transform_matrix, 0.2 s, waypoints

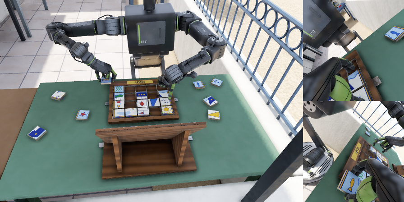R 286 -322 49, 0 0 -100, 2 100 0, 51, tips 15 14 124, 24 80 125, 6 80 125, -10 42 56, -22 41 51. L 414 6 48, 0 -2 -100, 100 2 0, 79, tips 15 1 124, 24 -94 125, 7 -94 126, -10 -40 66, -22 -39 60. Base. Camera 1236 -197 793, -71 10 -70, 11 99 3
right matrix: -1.000 0.016 0.004 0.286 0.016 1.000 0.004 -0.322 -0.004 0.004 -1.000 0.049; gripper: 0.051; thumb: 0.015 0.014 0.124; index: 0.024 0.080 0.125; middle: 0.006 0.080 0.125; ring: -0.010 0.042 0.056; little: -0.022 0.041 0.051
left matrix: -0.024 1.000 0.003 0.414 1.000 0.024 -0.016 0.006 -0.016 0.002 -1.000 0.048; gripper: 0.079; thumb: 0.015 0.001 0.124; index: 0.024 -0.094 0.125; middle: 0.007 -0.094 0.126; ring: -0.010 -0.040 0.066; little: -0.022 -0.039 0.060
base: 0.000 0.000 0.000

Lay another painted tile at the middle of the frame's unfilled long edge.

right matrix: -1.000 0.017 -0.002 0.300 0.017 1.000 0.002 -0.263 0.002 0.002 -1.000 0.051; gripper: 0.036; thumb: 0.015 0.032 0.121; index: 0.023 0.072 0.125; middle: 0.006 0.071 0.123; ring: -0.010 0.041 0.056
left matrix: -0.059 0.998 -0.007 0.385 0.998 0.059 -0.009 0.074 -0.008 -0.008 -1.000 0.049; gripper: 0.080; middle: 0.006 -0.094 0.125; ring: -0.010 -0.040 0.065; little: -0.021 -0.039 0.060
